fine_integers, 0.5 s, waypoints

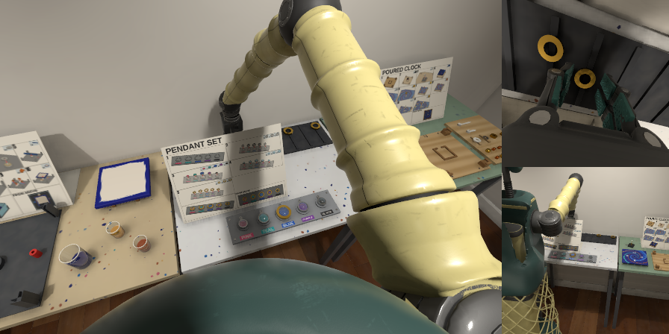R 867 -156 875, 0 0 -100, 2 -100 0, 50. Base. Head -16 51. Camera 123 -22 1638, 60 -17 -78, -28 -96 0
86706,-15634,87534,31367,261,-47,4958,0,0,0,-2817,8915

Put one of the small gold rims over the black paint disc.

86651,-15660,85638,31363,261,-45,4961,-6,2,-3,-2824,8914
